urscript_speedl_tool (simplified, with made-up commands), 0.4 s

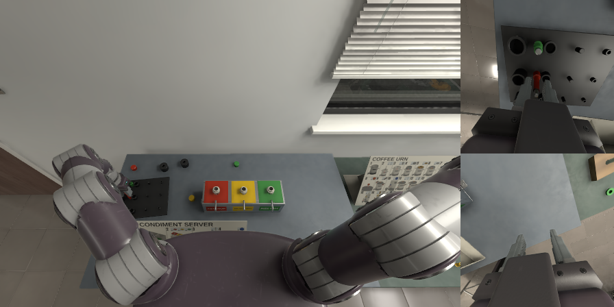R 438 750 164, 1 100 1, 96 0 -28, 52. L -497 887 390, 1 100 -1, 100 -1 0, 26. Base. Head 0 55. Camera 1734, 0 82 57, 100 0 0

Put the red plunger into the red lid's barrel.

right: speedl(in_tool([0.000, 0.000, 0.000, 0.00, 0.00, 0.00]), a=5)
right: rq_move(114)
left: speedl(in_tool([0.000, 0.000, 0.000, 0.00, 0.02, 0.00]), a=5)
left: rq_move(236)
set_base([0.000, 0.000, 0.000])
set_head([0.00, 0.00])
